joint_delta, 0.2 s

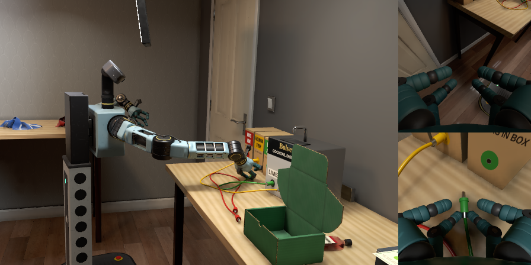R joints 62 73 -60 60 -58 56 -148, 600 -517 28, 67 38 -64, 49 -87 0, 33, tips 19 -25 109, 19 25 109, -19 12 132, -19 -12 132. L joints 116 121 -93 138 -54 66 -125, 352 282 153, 50 -65 -57, -79 -61 0, 34, tips 19 25 110, 19 -25 109, -19 -21 131, -19 21 131. Torso joints 606. Base. Camera -413 -1977 546, 44 88 -18, 90 -44 4

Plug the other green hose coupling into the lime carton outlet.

R498499499500501498499500t500500500i500500499m500507498r500505499 L500500501501500500501499t500500500i500500500m500499500r500501499 B500500500
